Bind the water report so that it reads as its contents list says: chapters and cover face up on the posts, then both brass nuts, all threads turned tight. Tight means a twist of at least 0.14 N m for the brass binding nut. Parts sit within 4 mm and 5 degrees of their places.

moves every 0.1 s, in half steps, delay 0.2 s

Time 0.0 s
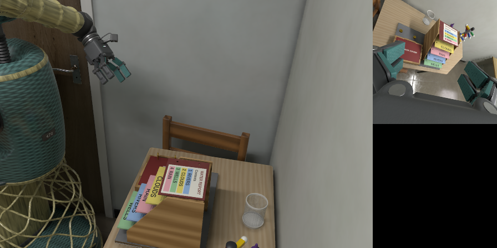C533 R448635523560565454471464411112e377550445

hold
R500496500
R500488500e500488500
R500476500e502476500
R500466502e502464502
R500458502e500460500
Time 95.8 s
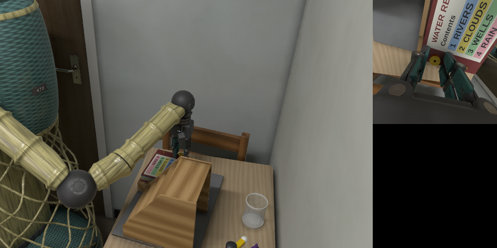C533 R504717533500600500401500513031e427688444

R500498500500392500500e520452472
R500498500500392500500
R500498500500394500500
R500498500500394502500e517456481
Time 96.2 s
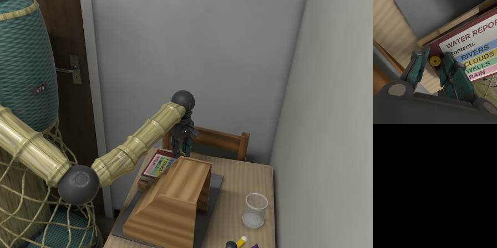C533 R504718533501600500430500429031e431677438

R500500500500394502500
R500500500500396500500e512462486
R500498500500396500500
R500500500500398500500e512464490
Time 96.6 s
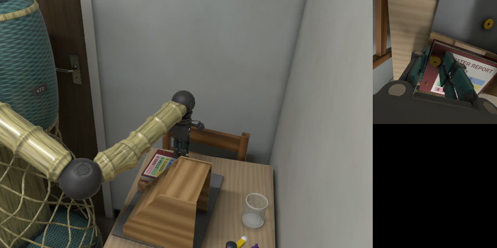C533 R504718533500600500493500400031e435667434

R500500500500398500500
R500498500500398500500e511466492
R500498500500398500500
R498500500500398502500e507470493
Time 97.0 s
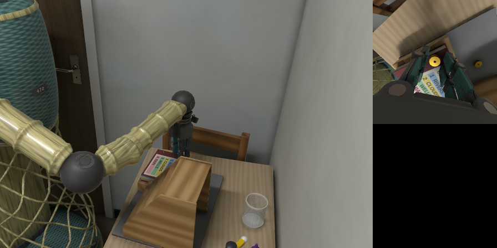C533 R504717533501600500572499431031e437659432

R500500500498396500500
R500500500498398500500e508470497
R500498500500398500500
R500498500500398502500e505474495
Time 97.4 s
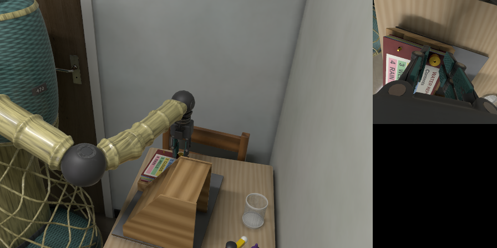C533 R504718533501600499600499502031e439652431

R500498500500398502500
R500500500500396500500e506476497
R500500500500396500500
R500498500500398500500e506478501
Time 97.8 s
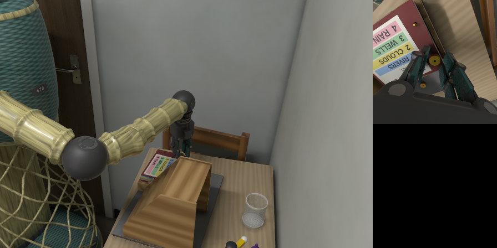C533 R504718533500600500576500565031e441646430

R500500500500400500500
R500500502500398500500e504480499
R500498500498398500500
R498500500498404500500
